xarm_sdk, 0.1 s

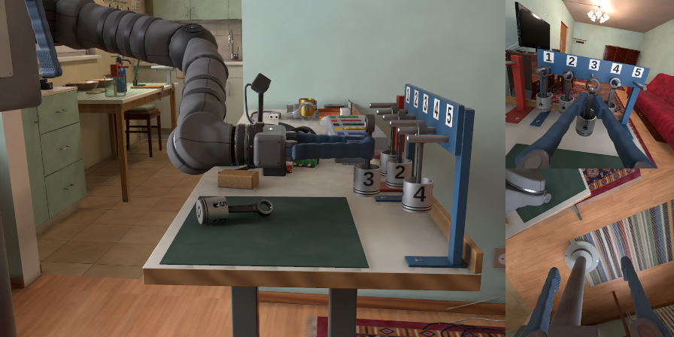R 400 -115 1125, 0 0 -100, 19 -98 0, 124. L 803 163 1005, 89 45 -2, 45 -89 0, 10. Camera 1047 -579 1165, -49 84 -24, 86 50 -2
right.set_servo_cartesian([399.7, -115.1, 1124.7, -180.0, 0.0, 10.7])
right.set_gripper_position(850)
left.set_servo_cartesian([802.7, 163.4, 1004.9, -174.2, -88.9, 20.7])
left.set_gripper_position(68)

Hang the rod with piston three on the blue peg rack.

right.set_servo_cartesian([399.6, -115.2, 1124.7, -179.9, 0.0, 10.7])
left.set_servo_cartesian([810.3, 167.4, 1005.7, -81.3, -89.9, -72.9])
left.set_gripper_position(1)
